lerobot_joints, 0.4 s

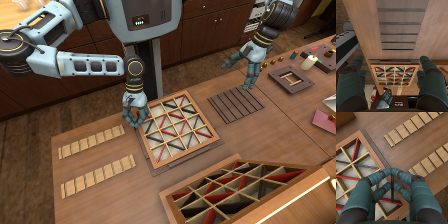R joints 91 50 -110 130 -126 87 29, 423 -203 80, 37 -26 -89, -56 -83 0, 0, tips 19 -8 130, 19 5 130, -19 10 131, -19 -9 131. L joints 105 67 -105 109 -72 76 39, 448 232 172, 0 -30 -95, 100 0 0, 112, tips 19 66 131, 19 -66 131, -19 -66 131, -19 66 131. Torso joints 680. Base. Camera 767 -214 622, -51 22 -83, 42 91 -1
{"right_j1.pos": 91.2, "right_j2.pos": 50.4, "right_j3.pos": -110.1, "right_j4.pos": 129.9, "right_j5.pos": -126.1, "right_j6.pos": 87.5, "right_j7.pos": 29.0, "right_grip.pos": 0, "right_thumb_x.pos": 18.6, "right_thumb_y.pos": -7.7, "right_thumb_z.pos": 130.1, "right_index_x.pos": 18.6, "right_index_y.pos": 5.4, "right_index_z.pos": 130.2, "right_middle_x.pos": -18.6, "right_middle_y.pos": 9.9, "right_middle_z.pos": 130.8, "right_ring_x.pos": -18.6, "right_ring_y.pos": -8.5, "right_ring_z.pos": 130.6, "left_j1.pos": 105.1, "left_j2.pos": 66.9, "left_j3.pos": -104.9, "left_j4.pos": 109.4, "left_j5.pos": -71.6, "left_j6.pos": 75.8, "left_j7.pos": 39.4, "left_grip.pos": 100, "left_thumb_x.pos": 18.7, "left_thumb_y.pos": 66.1, "left_thumb_z.pos": 131.1, "left_index_x.pos": 18.6, "left_index_y.pos": -66.1, "left_index_z.pos": 130.9, "left_middle_x.pos": -18.6, "left_middle_y.pos": -66.2, "left_middle_z.pos": 131.0, "left_ring_x.pos": -18.6, "left_ring_y.pos": 66.3, "left_ring_z.pos": 131.0, "t1.pos": 680.2, "forward.pos": 0.0, "left.pos": 0.0, "turn_left.pos": 0.0}

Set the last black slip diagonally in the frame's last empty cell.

{"right_j1.pos": 85.8, "right_j2.pos": 27.3, "right_j3.pos": -105.6, "right_j4.pos": 123.4, "right_j5.pos": -119.6, "right_j6.pos": 99.4, "right_j7.pos": 52.8, "right_grip.pos": 0, "right_thumb_x.pos": 18.6, "right_thumb_y.pos": -5.7, "right_thumb_z.pos": 129.1, "right_index_x.pos": 18.6, "right_index_y.pos": 2.0, "right_index_z.pos": 128.6, "right_middle_x.pos": -18.6, "right_middle_y.pos": 4.7, "right_middle_z.pos": 128.9, "right_ring_x.pos": -18.6, "right_ring_y.pos": -3.7, "right_ring_z.pos": 128.7, "left_j1.pos": 105.1, "left_j2.pos": 67.0, "left_j3.pos": -104.9, "left_j4.pos": 109.5, "left_j5.pos": -71.6, "left_j6.pos": 75.7, "left_j7.pos": 39.4, "left_grip.pos": 100, "left_thumb_x.pos": 18.7, "left_thumb_y.pos": 66.0, "left_thumb_z.pos": 131.2, "left_index_x.pos": 18.6, "left_index_y.pos": -66.0, "left_index_z.pos": 130.9, "left_middle_x.pos": -18.6, "left_middle_y.pos": -66.1, "left_middle_z.pos": 130.8, "left_ring_x.pos": -18.6, "left_ring_y.pos": 65.9, "left_ring_z.pos": 130.8, "t1.pos": 680.5, "forward.pos": 0.0, "left.pos": 0.0, "turn_left.pos": 0.0}
